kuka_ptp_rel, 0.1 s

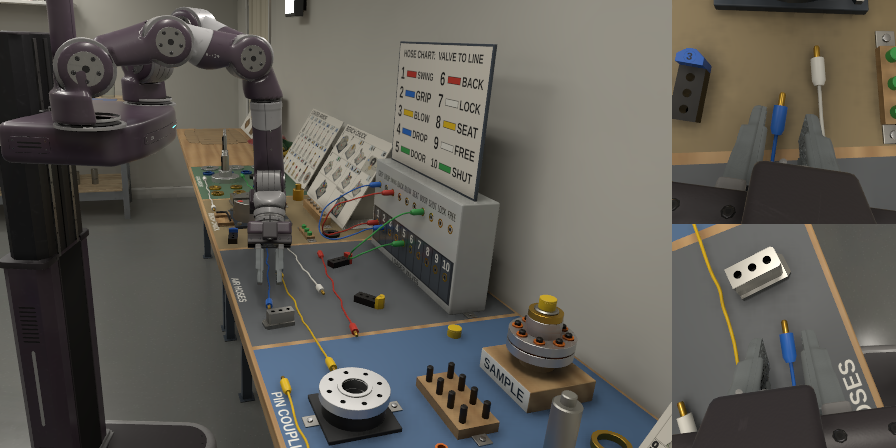R joints -23 71 16 90 111 -36 -6, 408 -176 61, 6 -57 -82, -99 -12 1, 30. L joints -20 59 38 80 121 -37 -5, 365 200 61, -7 58 -81, 99 12 -1, 30. Torso joints 912. Base. Camera 511 -1266 550, 3 95 -31, 100 -2 4

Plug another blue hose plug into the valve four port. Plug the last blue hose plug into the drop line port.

R: PTP_REL {A1 0.09, A2 0.16, A3 -0.12, A4 -0.17, A5 0.10, A6 -0.04, A7 -0.24}
L: PTP_REL {A1 0.02, A2 0.04, A3 -0.05, A4 -0.04, A5 0.07, A6 -0.03, A7 -0.11}
